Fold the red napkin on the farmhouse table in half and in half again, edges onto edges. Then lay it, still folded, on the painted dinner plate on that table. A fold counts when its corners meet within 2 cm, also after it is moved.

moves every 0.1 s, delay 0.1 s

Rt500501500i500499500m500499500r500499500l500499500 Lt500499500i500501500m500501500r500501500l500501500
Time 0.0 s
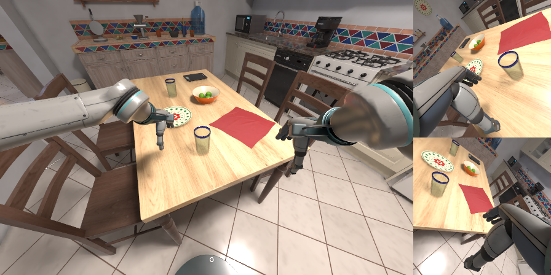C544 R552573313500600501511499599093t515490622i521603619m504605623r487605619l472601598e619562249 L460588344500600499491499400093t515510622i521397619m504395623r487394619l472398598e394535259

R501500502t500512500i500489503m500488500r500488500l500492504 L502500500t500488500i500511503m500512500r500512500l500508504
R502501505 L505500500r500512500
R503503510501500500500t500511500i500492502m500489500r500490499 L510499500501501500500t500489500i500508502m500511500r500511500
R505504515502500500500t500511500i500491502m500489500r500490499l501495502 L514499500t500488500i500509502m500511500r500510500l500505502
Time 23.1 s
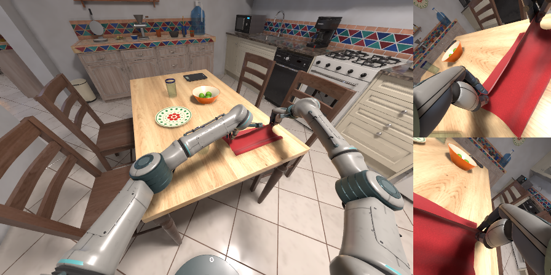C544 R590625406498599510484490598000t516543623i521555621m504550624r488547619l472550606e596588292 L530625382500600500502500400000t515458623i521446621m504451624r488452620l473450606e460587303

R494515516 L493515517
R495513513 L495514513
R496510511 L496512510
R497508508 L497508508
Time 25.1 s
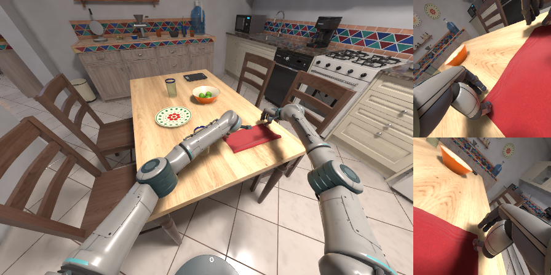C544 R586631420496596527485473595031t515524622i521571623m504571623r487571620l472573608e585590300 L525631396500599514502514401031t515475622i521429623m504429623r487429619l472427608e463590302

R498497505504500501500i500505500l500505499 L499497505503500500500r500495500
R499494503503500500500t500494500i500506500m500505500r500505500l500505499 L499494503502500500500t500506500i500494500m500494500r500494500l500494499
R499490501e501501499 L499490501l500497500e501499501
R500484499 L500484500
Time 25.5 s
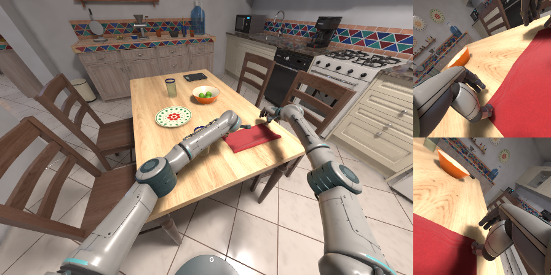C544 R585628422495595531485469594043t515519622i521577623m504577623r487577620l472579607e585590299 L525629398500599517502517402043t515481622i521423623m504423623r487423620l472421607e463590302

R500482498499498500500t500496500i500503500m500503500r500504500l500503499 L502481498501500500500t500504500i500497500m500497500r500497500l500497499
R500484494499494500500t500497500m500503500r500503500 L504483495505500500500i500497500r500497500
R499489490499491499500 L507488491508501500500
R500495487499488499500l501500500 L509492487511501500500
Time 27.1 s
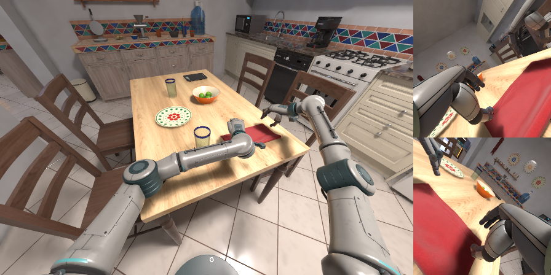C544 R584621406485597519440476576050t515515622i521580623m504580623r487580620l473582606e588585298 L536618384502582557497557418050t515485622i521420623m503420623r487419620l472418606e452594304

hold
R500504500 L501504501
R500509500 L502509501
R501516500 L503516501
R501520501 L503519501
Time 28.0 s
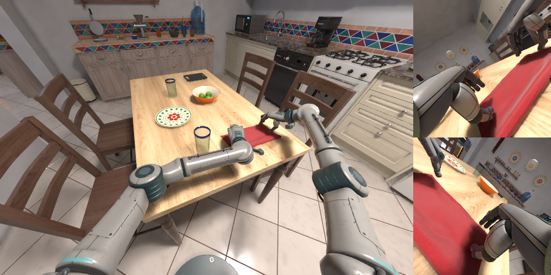C544 R584632406485597519440476576050t515515622i521580623m504580623r487580620l473582606e587589298 L538629385502582557497557418050t515485622i521420623m503420623r487419620l472418606e454599302

R500506500 L500506500
R500504500 L500505500
hold
R500502501 Lt500504501
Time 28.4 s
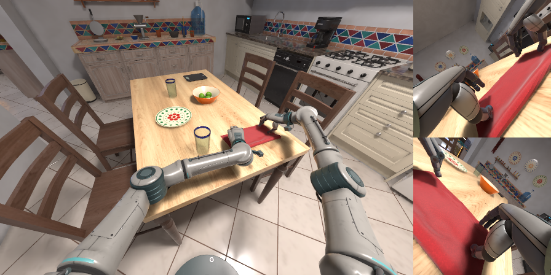C543 R584634407485597519440475576050t515515622i521580623m504580623r487580620l473582606e587590299 L538631385502582557497557418046t515482621i521420623m503420623r487419620l472418606e455600302

hold
Lt501506502
Lt501507502
R500503501 Lt501508502
R500504501 Lt501509501
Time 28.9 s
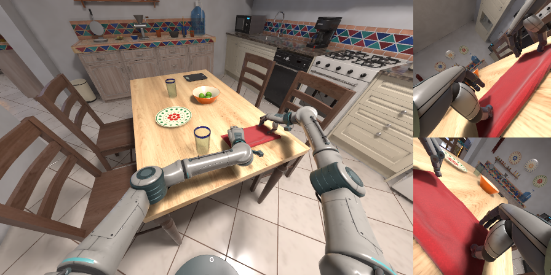C543 R584634407485597519440475576050t515515622i521580623m504580623r487580620l473582606e586590299 L538630385503582557497557418046t515481622i521420623m503420623r487419620l472418606e455600302

R500504500
Lt501510501
R501504501 Lt500510501
Rt501499501 Lt500511501
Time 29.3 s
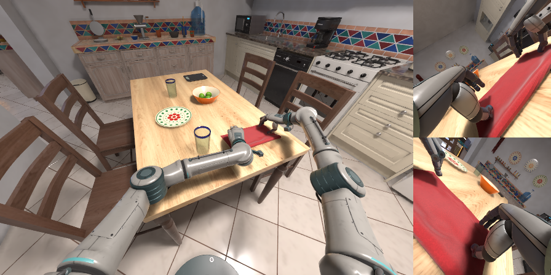C543 R584634407485597519440476576049t515516621i521580623m504580623r487580620l473582606e586590299 L538630385502582557497557418047t515482622i521420623m503420623r487419620l472418606e455600302

Rt501498501
Lt500512500
R501504499 L499504502
R501504496499501500500 L498504502t500512500
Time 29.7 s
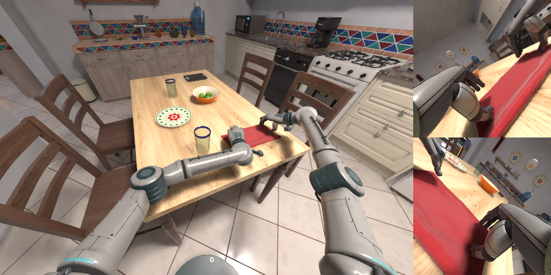C543 R584634407485597519440476576048t515516622i521580623m504580623r487580620l473582606e587590299 L538630385503582557497557418048t515483621i521420623m503420623r487419620l472418606e455600302

R501504490499502500500 L495504503500501501500t500512501
R501504485500503500500t501496501 L493504505
R501504479500504501500 L491504508500502500500t498510500
R500505474500505501500t501495500 L490505510500502500500t496508500
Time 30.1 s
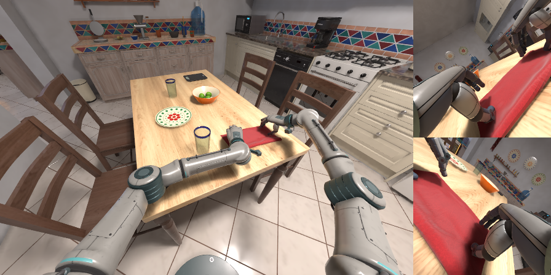C543 R584634401486597520444476579047t515518622i521580623m504580623r487580620l473582606e598594289 L536630387504582557495557418051t518486622i521420623m503420623r487419620l472418606e452600303

R498505469499506500500t501494500 L489505512500503500500t496506499
R496505467499506500500 L491505513500503501500t496505499
R494505467499506501500t501493501e525494463 L492505513500503501500t496504499
R492506467499506501500e521493465 L495504514500503500500
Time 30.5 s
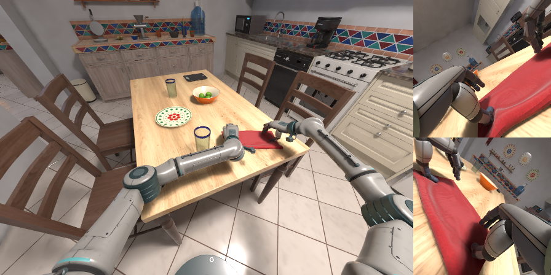C543 R583634387489597521451476584048t515517621i521580623m504580623r487580620l473582606e612591273 L532630391506582557492557418051t516486620i521420623m503420623r487419620l472418606e449600303

R490506467499506501500t502493501e517492469 L497503514500503500500t497505500
R487506468499506501500t502492501 L499503513500503500500t498506500
R486506469499506501500 L501504513501503500500
R484507470499506501500t502491501 L503504513501504500500
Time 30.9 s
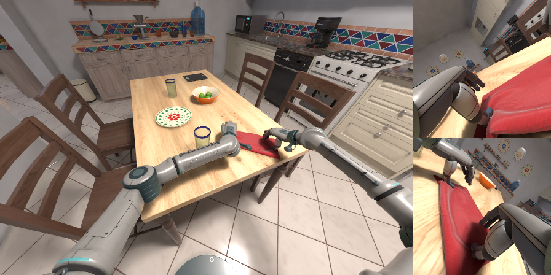C543 R578633374490597523460475588048t515517621i521580623m504580623r487580620l473582606e618587260 L532630396509582557488557419053t514488619i521420623m503420623r487419620l472418606e450600303

R483507472499506500500 L506504512500504500500t499505500
R482507473499506500500 L508504512500503500500
R480507474499506501500t503492501 L510504511500503500500t500505500
R479507476499506501500 L511504509500503500500t501505501
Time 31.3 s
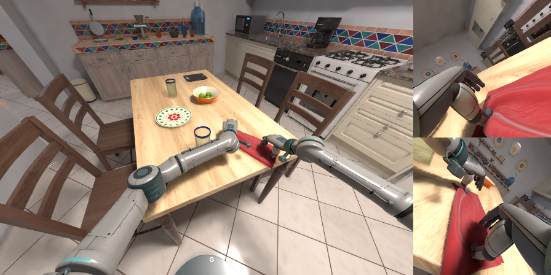C543 R570633362493597524468475591048t514517621i521580623m504580623r487580620l473582606e621583253 L536630400512582556483557420053t513489618i521420623m503420623r487419620l472418606e455599303

R480508479499506501500 L512504507500503500500t501506501e515503497
R481508483499505500500t503492501 L512504506501503500500t502506501
R484508487499504500500t504493500 L511504504501502500500
R486507490499504501500 L509505503500502500500t502506500
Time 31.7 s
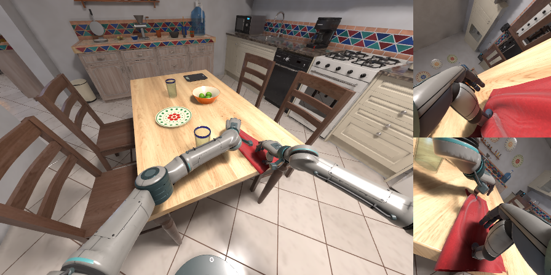C543 R563633355495597524475476594047t515518620i521580623m504580623r487580620l473582606e621582250 L541630402514582556480557421054t513490619i521420623m503420623r487419620l472418606e461599302

R491507493 L507505503t503506500
R494506496t504492501
R498505499500501500500t503493501 L503504502t503507501
R499505500t503492501 Lt503507501
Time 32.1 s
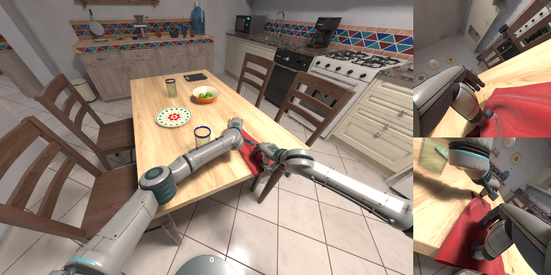C543 R560634353495597524477476594046t516519619i521580623m504580623r487580620l473582606e621582250 L542630403515582555479557421055t513490618i521420623m503420623r487419620l472418606e462598301

hold
Rt502491501 Lt504507501
Rt501491501
Rt501491501 L500505501
Rt501491501
Rt500491501
Rt500490501
hold
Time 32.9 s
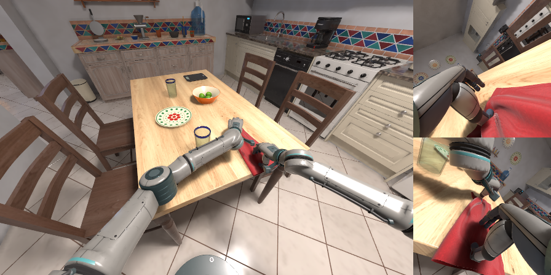C543 R560634353495597524478476594050t517515618i521580623m504580623r487580620l473582606e621582250 L543630403515582555479557421055t515491618i521420623m503420623r487419620l472418606e463598301

Rt499490501 Lt502508500
Rt499490501
Rt499489501
Rt498489501 Lt502509501
Rt498489501 Lt502507501
Rt498489500 Lt501509501
Lt501507500
Lt501509501
Rt498490501
Lt501507500
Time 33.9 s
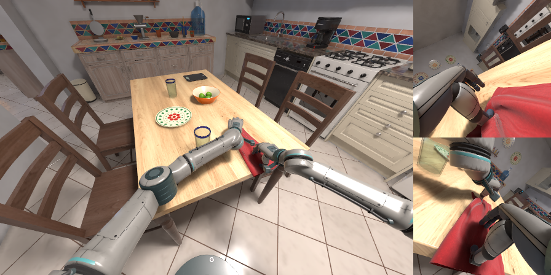C543 R560634353495597524478476594053t516512617i521580623m504580623r487580620l473582606e621582251 L543630402515582555479557421056t515491619i521420623m503420623r487419620l472418606e463598301

Lt500509500
Rt498490501
Lt500507500
Rt497490501 Lt500509501
Lt500506500
L500505502t499509501
L500503503498501501500t500506500
L500499503496502502500t499509501
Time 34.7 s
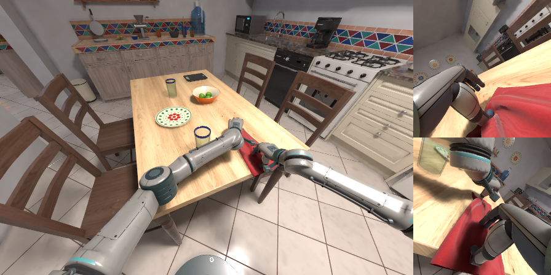C543 R560633353495597524478476594053t515512618i521580623m504580623r487580620l473582606e621582251 L543630403515583554478556420057t515492619i521420623m503420623r487419620l472418606e463598301

L501494503493502502500t499506500
L503487501490501502500t498506500
R502506499 L504481499488499503500t500495501
R503506497 L504480497488496504500t500492503
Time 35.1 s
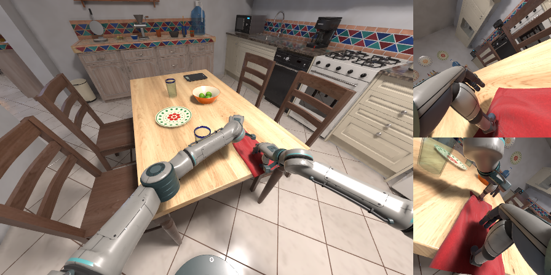C544 R559633353495597524478476595053t515511618i521580623m504580623r487580620l473582606e621582250 L543625402512590542476543413063t514498619i521420623m503420623r487419620l472418606e467591301

R504506496 L504483497489496503500t500490503
R504506495 L503488498491497502500t501491502
R503506496 L501494499495498502500
R502506497 L501498500
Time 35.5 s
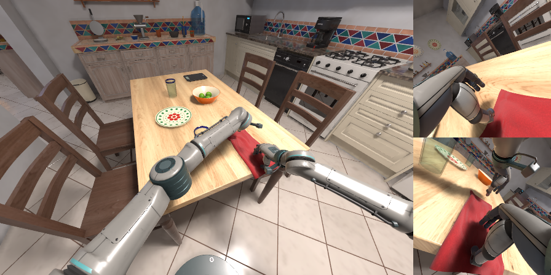C544 R560633351495597524478476594053t514511618i521580623m504580623r487580620l473582606e621581249 L544619401508595530479531407052t515487622i521420623m503420623r487419620l472418606e475584299

R502506498t499490501
hold
Rt500490501
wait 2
Rt500490501
hold
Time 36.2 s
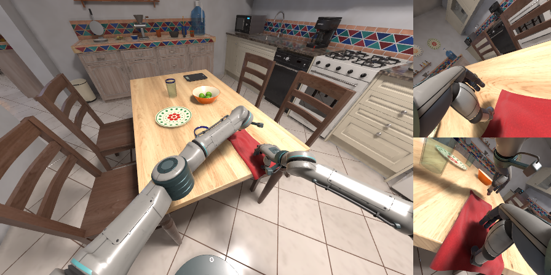C544 R561633351495597524478476594053t514511618i521580623m504580623r487580620l473582606e622581248 L544619401507595530479531407050t515485622i521420623m503420623r487419620l472418606e477583299

L501502501
Rt501490501
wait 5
Rt501490501
hold
hold
hold
hold
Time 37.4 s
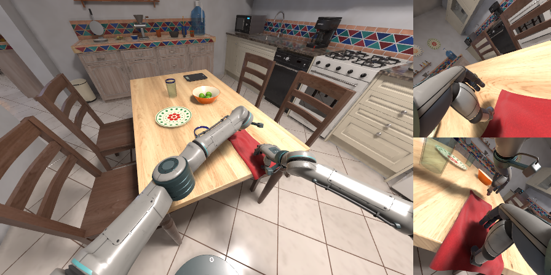C544 R561633351495597524478476594054t515511618i521580623m504580623r487580620l473582606e622581248 L544619401507595530479531407050t515485622i521420623m503420623r487419620l472418606e477583298

hold
hold
Rt502490501
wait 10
R501502499501498501500t500490504i500497500m500499500r500495500l500495501 L500494500t500505500i500495500m501494500r500495500l500496499
R501497499502495501500t500493504i500505500m500505500r500505500l500505499 L500488499
R504494498503493502500t500495503 L501486490501499500500l500496499
R509492497504491502500t500498501 L503489479m500499500
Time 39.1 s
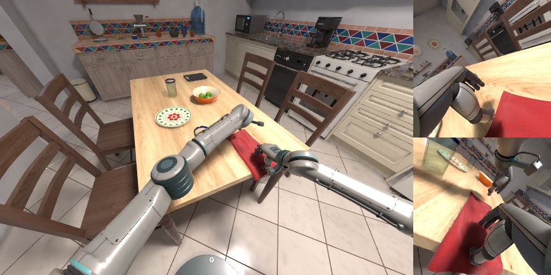C544 R561632350493597524473474593059t515507622i521581623m504582623r487581620l473582606e622579245 L544616400507595530479531407059t515489622i521416623m504415623r487415620l472415605e473582300

R514492497505491502500t500501500 L504497465502498499500e464507512
R516494497505492502500t500503500 L505505454502498499500e465510509
R518496496504492502500t500502500i500498500m500499500r500494500l500494502 L505510449502498499500e470508506
R518496496503492501500t500506500i500495500m500497500r500493500l500493502 L505512449502497500500
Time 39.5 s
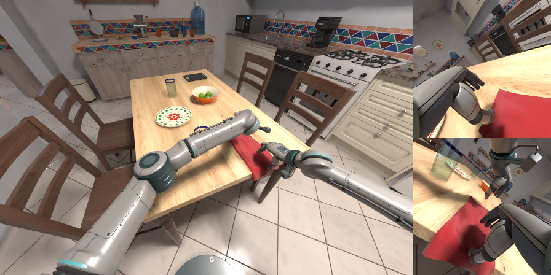C544 R566629349486595529462468587061t515508622i521584623m504585623r487585620l473586605e622575238 L546616384507594534482535408060t515490622i521415623m504415623r487415620l472413605e458585304

R519497497503492501500t500501500i500501500m500501500r500502500l500501500 L506512448502497500500
R519497497504492501500m500501500 L507511448502498500500
R519496497504492502500 L506512448502498500500e499496501
R517497496504491502500e500501493 L506511450502497500500e503498500
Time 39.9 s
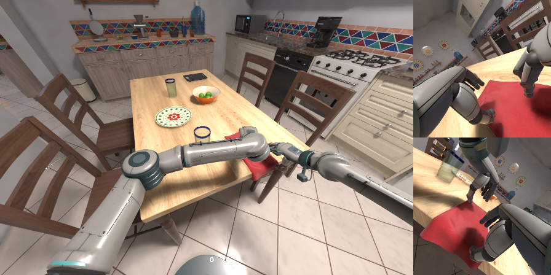C544 R574627347481593531453463580059t515510622i521584623m504585623r487585620l473585605e622575233 L548620361506592538486539409060t515490622i521415623m504415623r487415620l472413605e454583305

R516497496504491501500 L508511450502497500500
R513498495503493501500 L510511453502498500500
R506503491502495501500 L514513459
R500506489 L519513467500499500500
